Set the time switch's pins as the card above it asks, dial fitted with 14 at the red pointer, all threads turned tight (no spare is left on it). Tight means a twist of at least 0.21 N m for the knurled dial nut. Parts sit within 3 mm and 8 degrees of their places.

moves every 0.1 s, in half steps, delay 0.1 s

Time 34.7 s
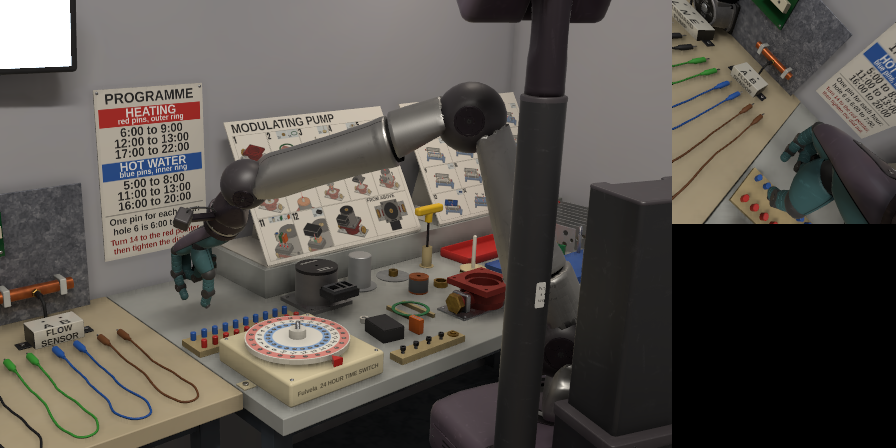C516 R444624561501600500421500562022t515521624i515573626m506544574r490541566l479539559e550542530

R500540500498454501500
R504528499498454501500
R504516499499462503500
R504506499501476502500
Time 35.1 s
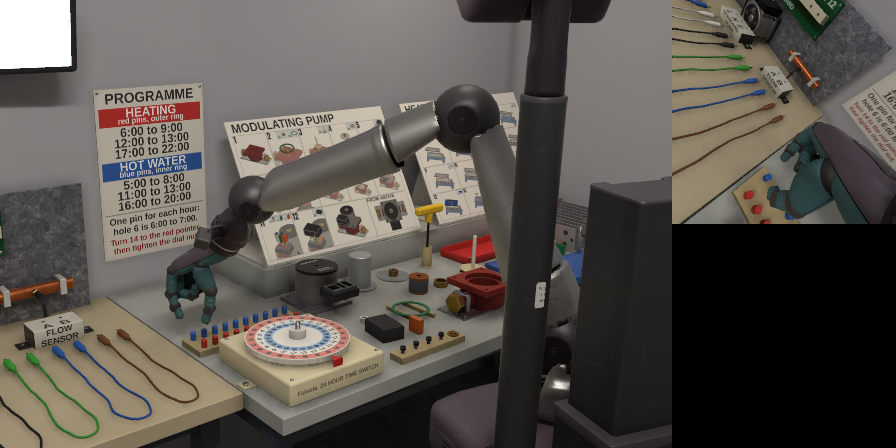C516 R443632561501600500407501538022t515521624i515573626m506544574r490541566l479539559e550544538

hold
hold
hold
hold
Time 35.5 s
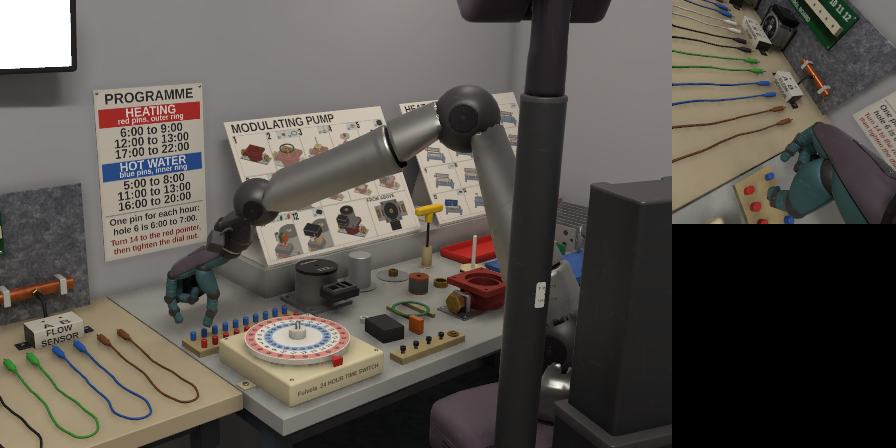C516 R443633561500600500404500528022t515521624i515573626m506544574r490541566l479539559e551545542

R502500499t500505500i500494500
R500502500
R500506500t500505500i500493500
R502508499t500504500i500494500
R503512497t500504500
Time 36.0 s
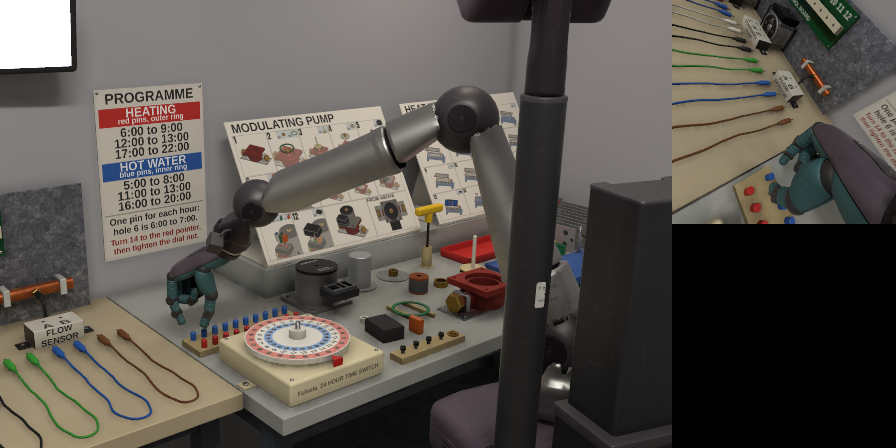C516 R443633561500600500404500528014t515526624i515566626m506544574r490541566l479539559e550545542

R503516497t500504500
R501518497t501505499i501494498
R502518499t500502500i500499500
R502514499
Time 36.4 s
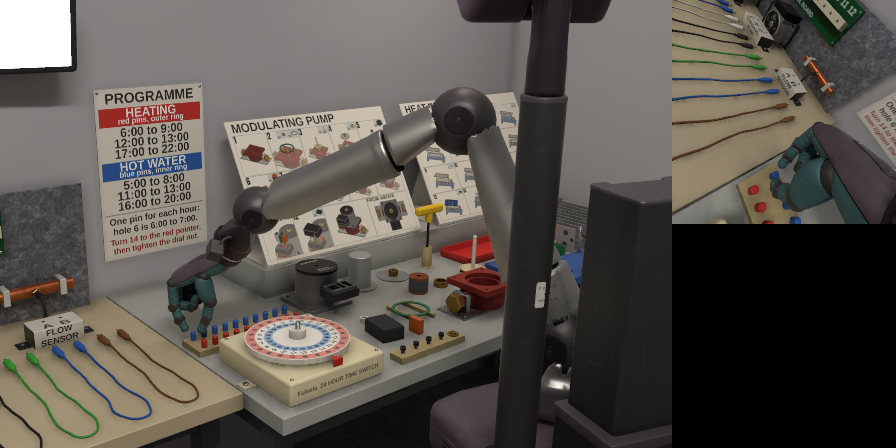C516 R443637561500600500404500528006t515532624i516560625m506544574r490541566l479539559e549546542

R503510501
hold
hold
hold
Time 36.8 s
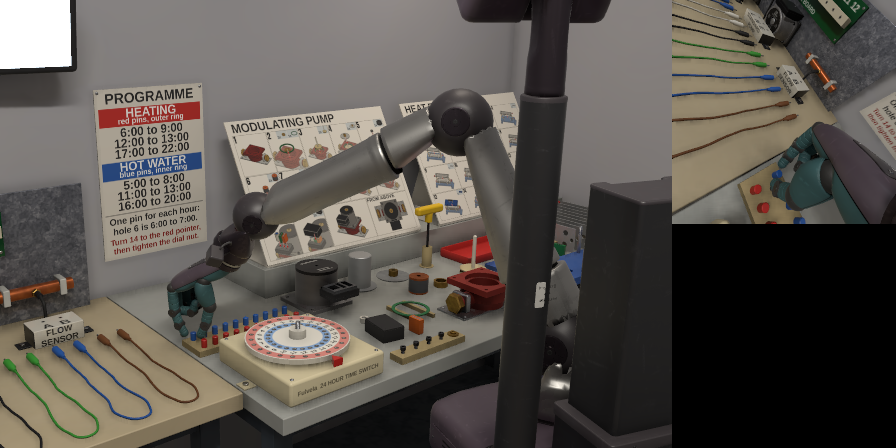C516 R443638561500600500404500528007t515531624i515562626m506544574r490541566l479539559e548546543

R504498499t500505500i501494500
hold
Rt500505500i501493500
Ri500494500
Rt500504499i500494498
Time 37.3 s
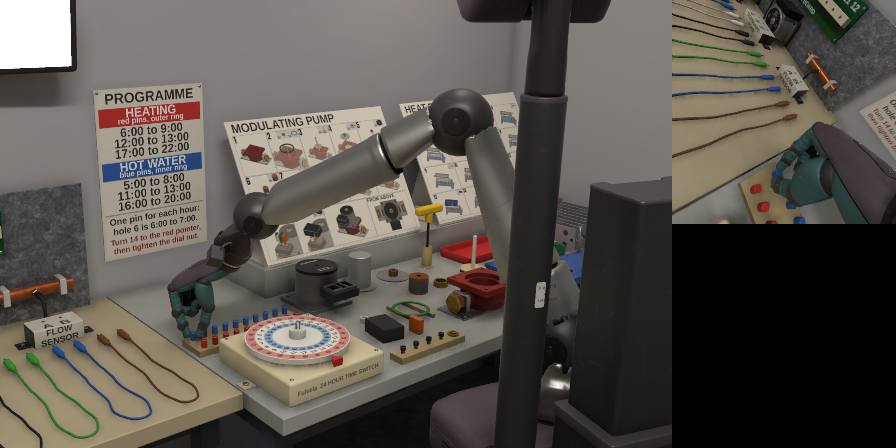C516 R443638561500600500404500528001t515535625i516557627m506544574r490541566l479539559e548546543

Rt501509497i501491496m500500497r500500497l500501498
R502496499t501513495i502489495l501500497
R502484499m500500497r500500497l501500497
R502466499t501512496i502487496m500500497r500500497l501501497
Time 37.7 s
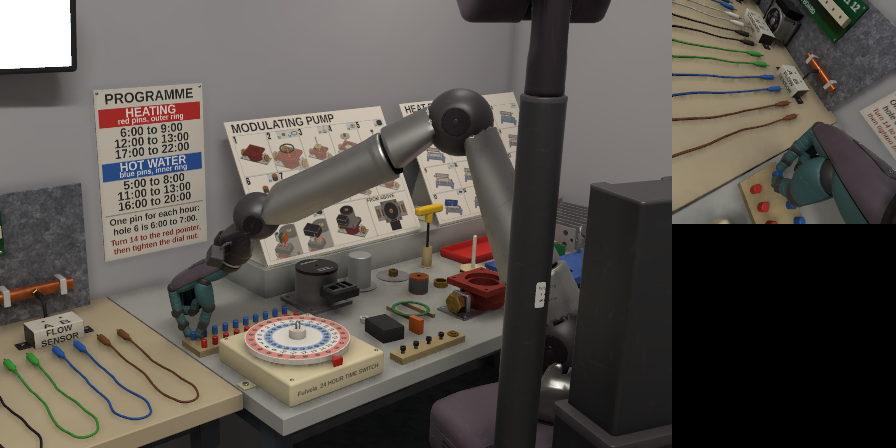C516 R443638561500600500404500528000t515536624i516556626m506544571r490541563l479539557e548546543

R507438497498500501500m500500497r500500497l500500498
R516418492498498501500m500500497r500500497l500500498
R541412478m500500497r500500497l500500498
R571422463500496500500
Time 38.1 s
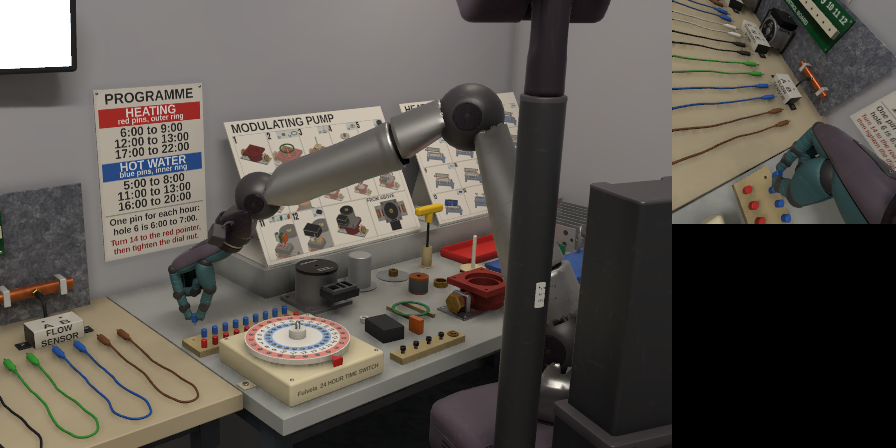C516 R444628560500600500404500528000t515536624i516556626m506544568r490540560l479539554e552544542

R600448448m500500497r500501497l500501498
R616474440499496498500
R620494438499496498500
R614506440499496498500m500501498r499501499l500501499
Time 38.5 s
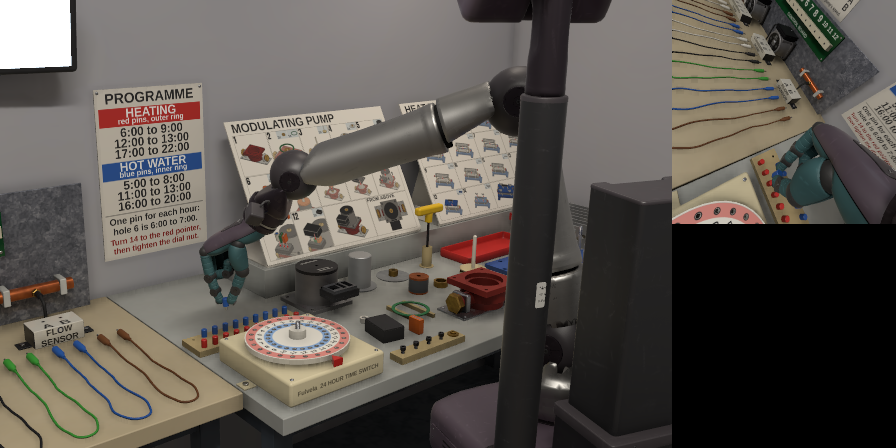C516 R461620552500600500403500526000t515536624i516556626m507544564r491541557l479540552e567537534

R592520455500496500500
R565532469500496500500
R534532483
R514524493
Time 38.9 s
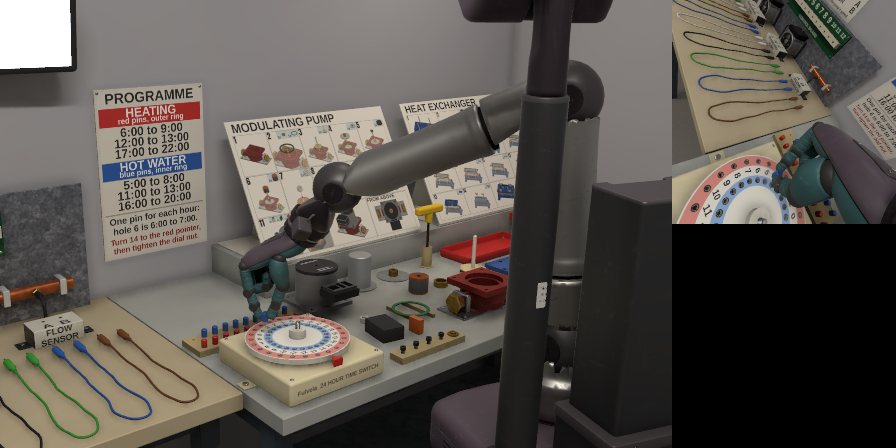C516 R475624544500600500403500523000t515536624i516556626m507545563r490542556l478541551e581534524

R506512498
hold
hold
hold
R502500499
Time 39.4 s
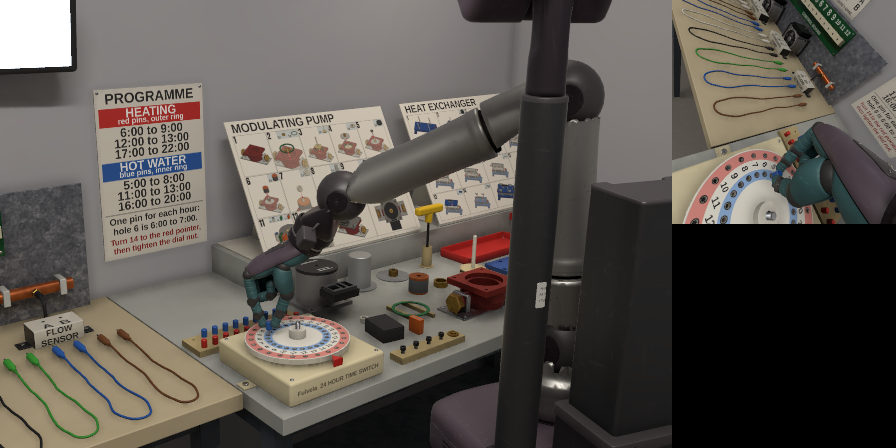C516 R476626544500600500403500523000t515536624i516556626m507545563r490542556l478541551e581534524

R500500500
R498502501
R498502501
R500504500
R502504499
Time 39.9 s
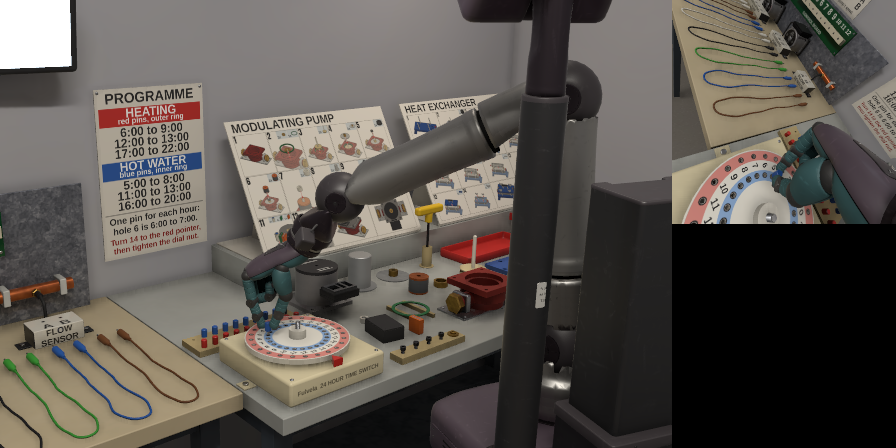C516 R476626544500600500403500523000t515536624i516556626m507545563r490542556l478541551e580534524

R502504499
R502504499
R502506499
R502506499
